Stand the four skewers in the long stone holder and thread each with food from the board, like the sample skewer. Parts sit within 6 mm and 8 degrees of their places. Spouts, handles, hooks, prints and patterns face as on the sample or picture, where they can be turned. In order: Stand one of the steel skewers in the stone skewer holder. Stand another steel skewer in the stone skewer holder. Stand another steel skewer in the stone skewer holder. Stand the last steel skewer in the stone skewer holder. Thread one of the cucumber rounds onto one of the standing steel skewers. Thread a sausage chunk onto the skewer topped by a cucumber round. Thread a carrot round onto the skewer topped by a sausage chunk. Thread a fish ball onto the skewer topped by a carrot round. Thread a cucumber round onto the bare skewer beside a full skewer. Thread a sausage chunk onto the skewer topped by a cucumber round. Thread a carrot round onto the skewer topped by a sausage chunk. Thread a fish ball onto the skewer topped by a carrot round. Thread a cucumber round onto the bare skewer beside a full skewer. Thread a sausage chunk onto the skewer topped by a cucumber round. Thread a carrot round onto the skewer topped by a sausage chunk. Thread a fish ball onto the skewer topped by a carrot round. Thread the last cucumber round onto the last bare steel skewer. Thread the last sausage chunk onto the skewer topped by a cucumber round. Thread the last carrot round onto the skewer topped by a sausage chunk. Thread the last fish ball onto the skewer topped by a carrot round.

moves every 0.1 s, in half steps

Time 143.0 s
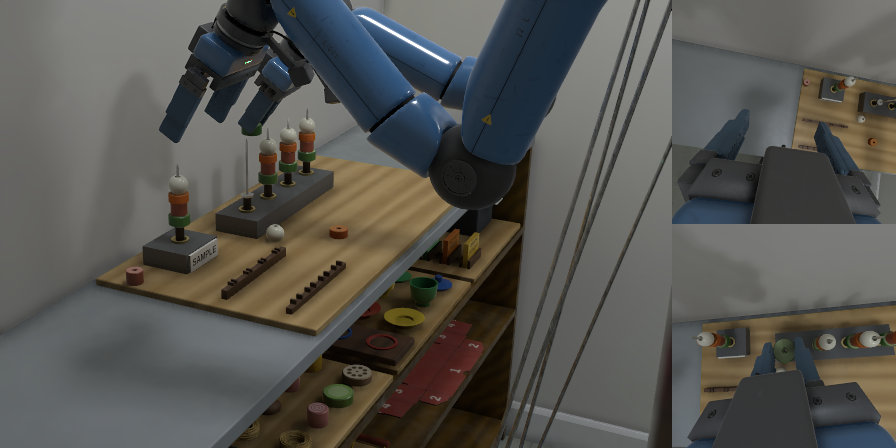C521 R465616655447582520534500594029e569591621 L455590561455587521543500591094e538589522

R488500507501500502500
R498498501
hold
hold
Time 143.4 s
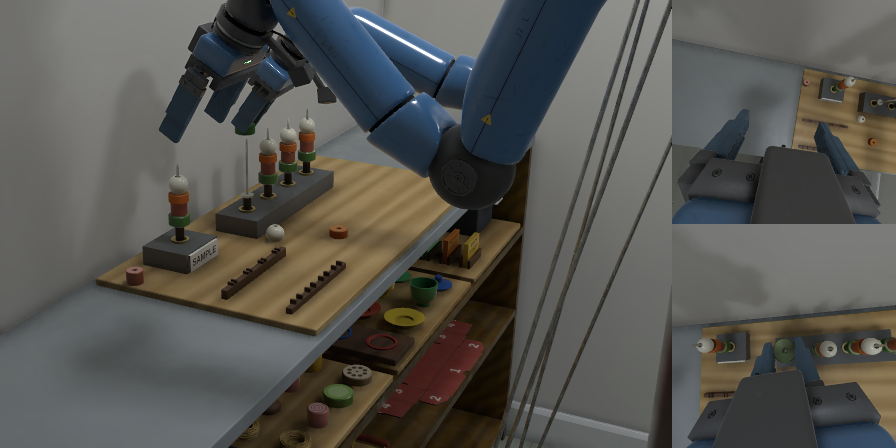C521 R463616656446582520534500594029e568591621 L455590561455587521543500590094e538589522

R500508500
R500518500
R500522500
R500522500
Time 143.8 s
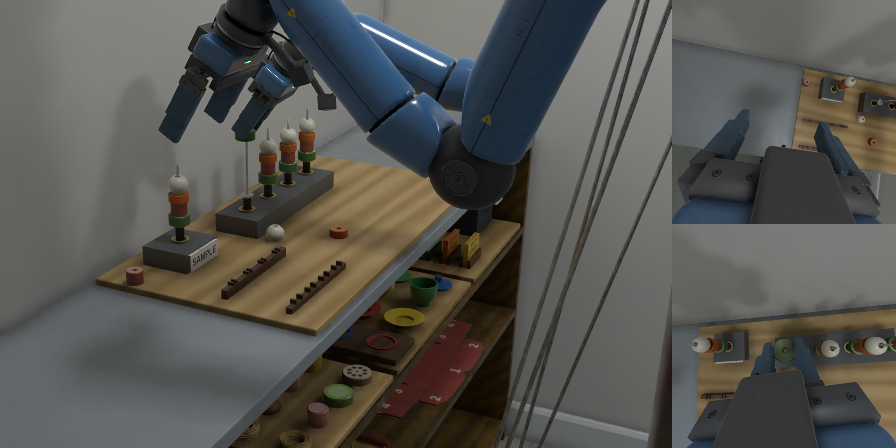C521 R463619656446582520534500594029e569591621 L455590561455587521543500590094e538589522

R502526499
R502534499
R502538499
R501540502
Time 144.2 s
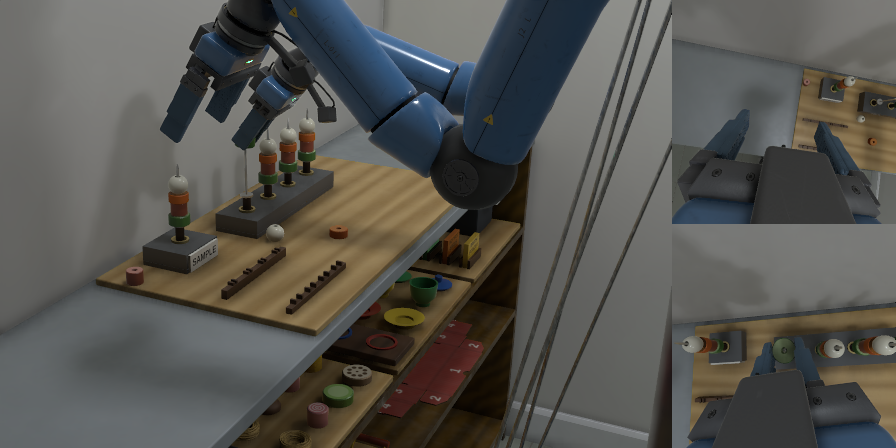C521 R463624656445581520534500594030e570592621 L455590561454586521543500590094e538589522

R501540502
R502540499
R502540499
R502540499
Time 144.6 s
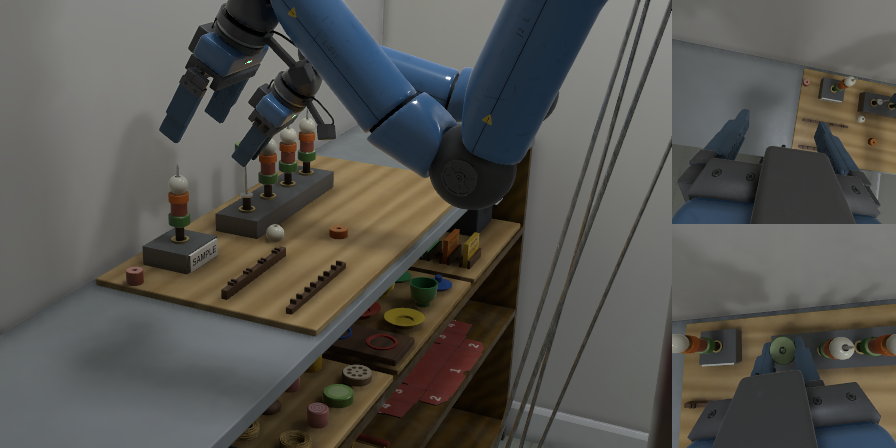C521 R463631656445581520534500594030e571592620 L455590561455587521543500590094e538589522

R502540499
R502540499
R503540501
R503542501
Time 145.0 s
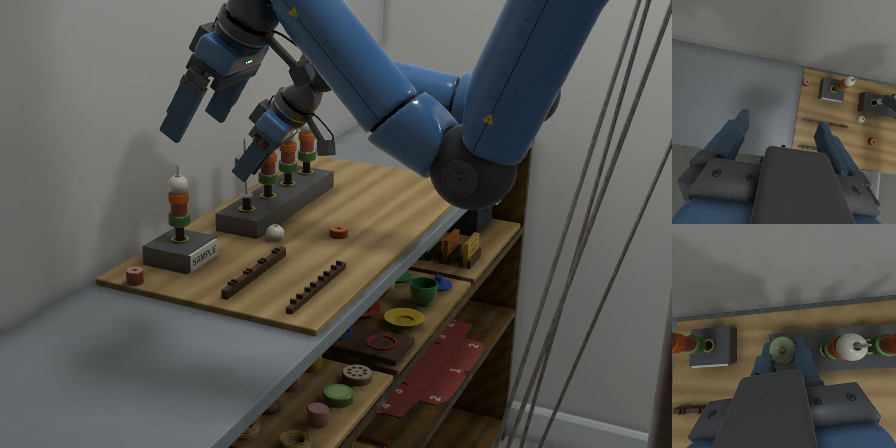C521 R463638656445581520534500594030e571592620 L455590561454587521543500590094e538589522

R502538499
R502530499
R502522499
hold
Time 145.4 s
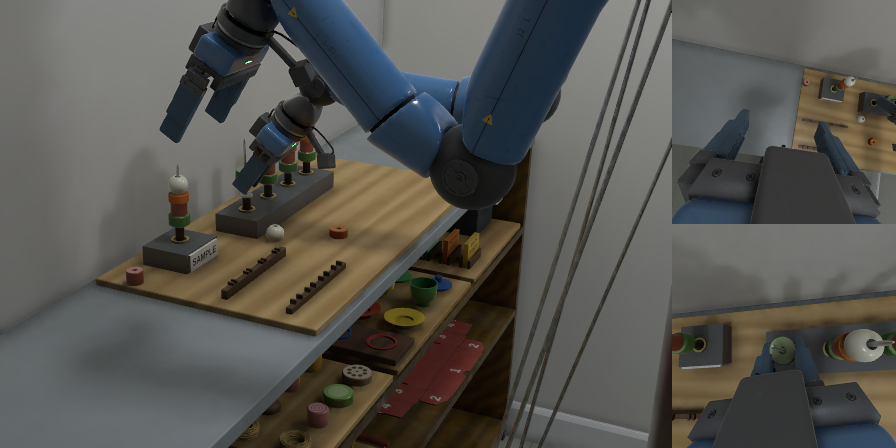C521 R463643656445581520534500594030e571592620 L455590561455587521543500590094e538589522

hold
hold
R501506502499500498516
R501504502
R500502500
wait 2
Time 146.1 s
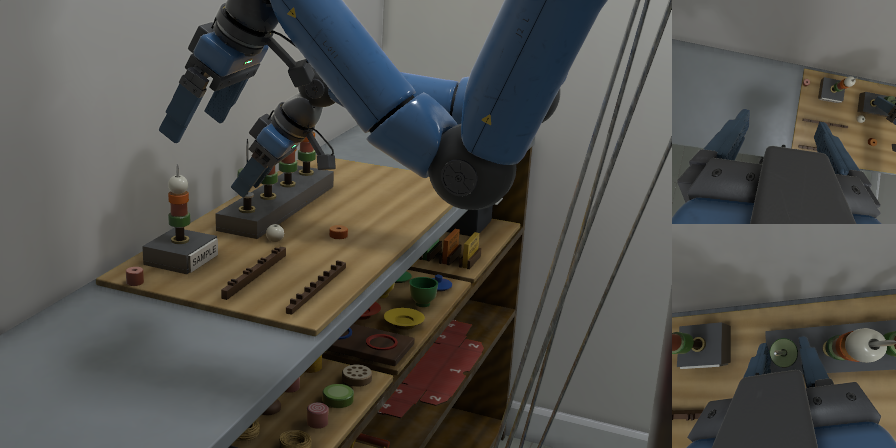C521 R463643656446582520534500594046e571592620 L455590561455587521543500590094e538589522

hold
hold
hold
hold
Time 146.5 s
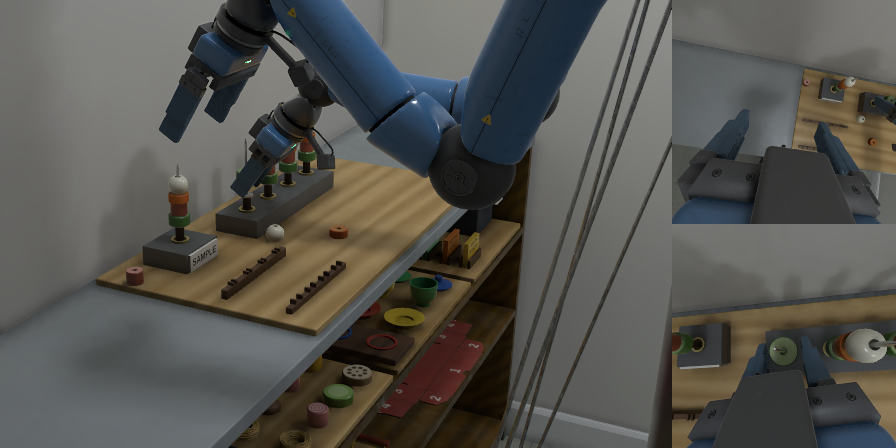C521 R463643656446582520534500594046e571592620 L455590561455587521543500590094e538589522

hold
hold
hold
R502488499
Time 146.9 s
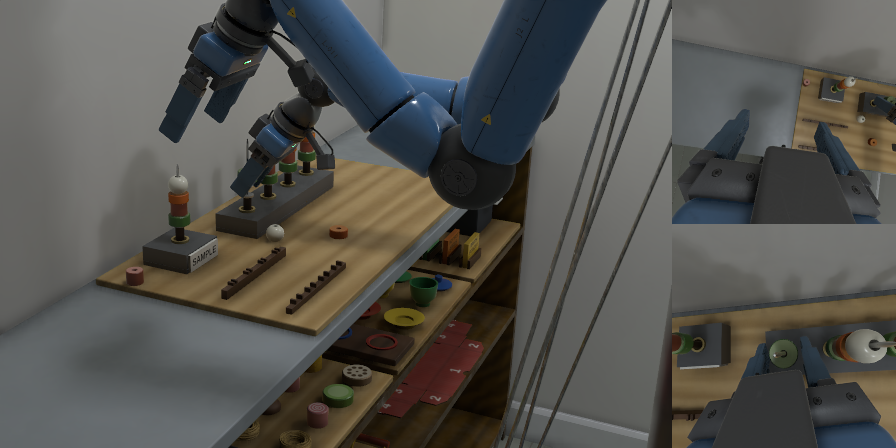C521 R463643656446582520534500594046e571592620 L455590561455587521543500590094e538589522

R502476499500500500482
R500472500
R500474500
R500484500
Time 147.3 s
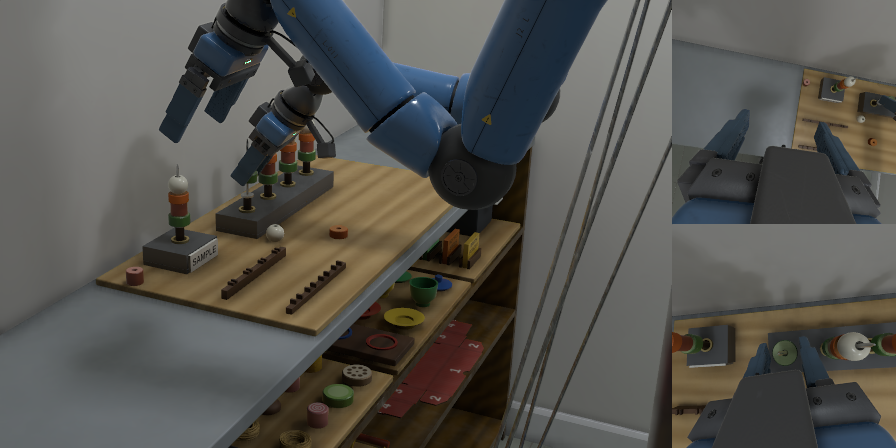C521 R463638656446582520534500594036e571592620 L455590561455587521543500590094e538589522

R500494500
hold
hold
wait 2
R500508500
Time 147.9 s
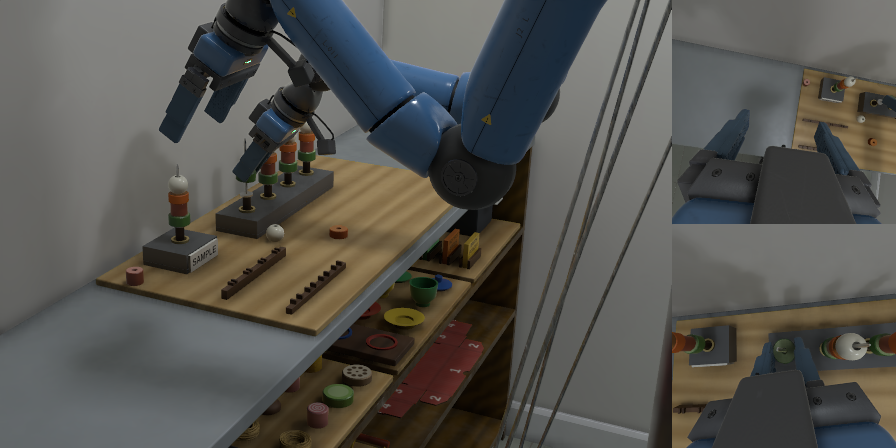C521 R463637656446582520534500594029e571592620 L455590561455587521543500590094e538589522

R500516500
R502524499
R502532499
R502534499
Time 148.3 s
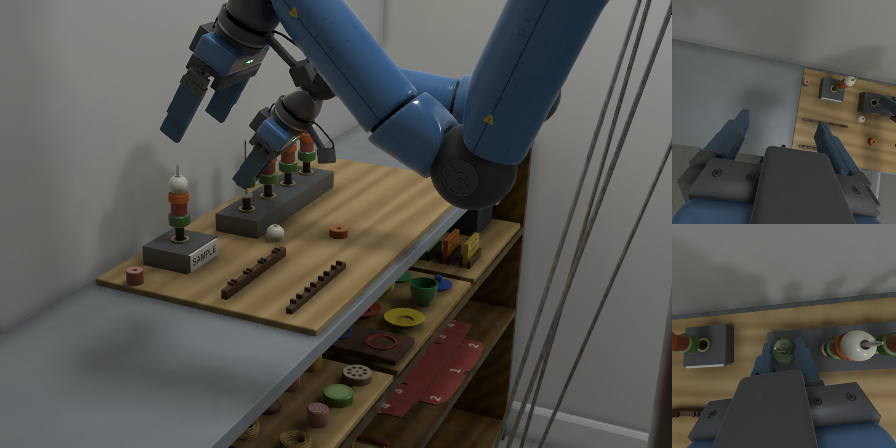C521 R463641656445581520534500594030e571592620 L455590561454587521543500590094e538589522

R501526502
R503520501
R502512499
hold
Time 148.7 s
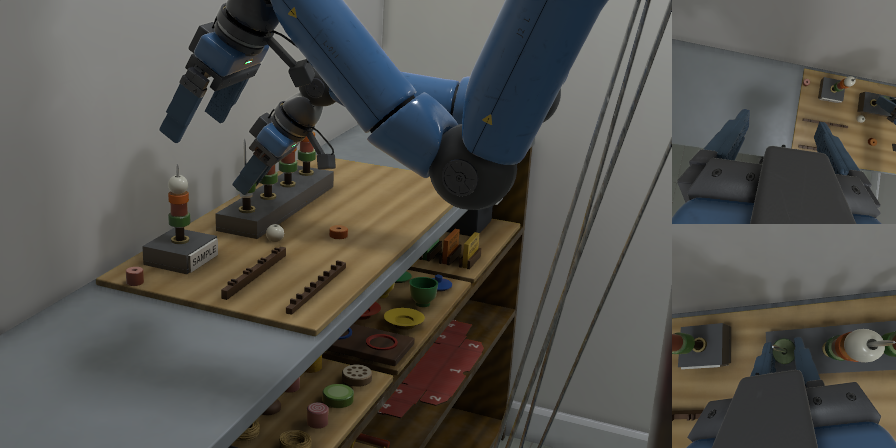C521 R463643656445581520534500594029e571592620 L455590561455587521543500590094e538589522

hold
R500506500499500498516
R500504500
hold
hold
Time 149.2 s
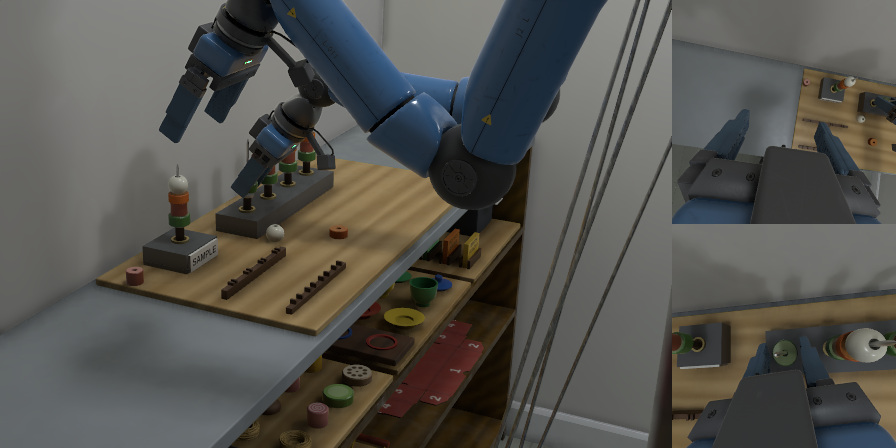C521 R463643656446582520534500594044e571592620 L455590561455587521543500590094e538589522

R500498500
hold
hold
hold
